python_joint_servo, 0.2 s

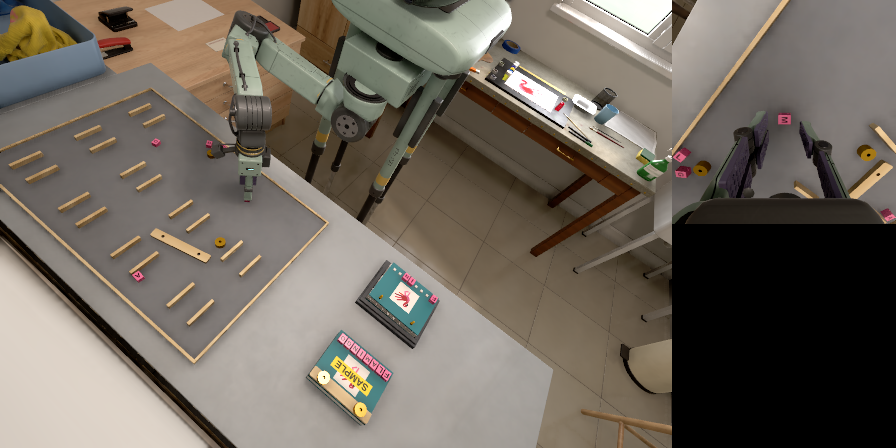R joints 83 101 -74 131 109 -95 -83, 556 -92 840, -1 0 -100, 73 68 -1, 40. Torso joints 548. Base. Camera 990 278 1554, -58 -14 -80, -56 79 26
arm.servo_j([1.445, 1.759, -1.287, 2.280, 1.904, -1.664, -1.443])
arm.gripper.move(0.040)
torso.move(0.548)
base.move(0.000, 0.000, 0.000)

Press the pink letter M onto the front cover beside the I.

arm.servo_j([1.444, 1.753, -1.298, 2.283, 1.893, -1.659, -1.437])
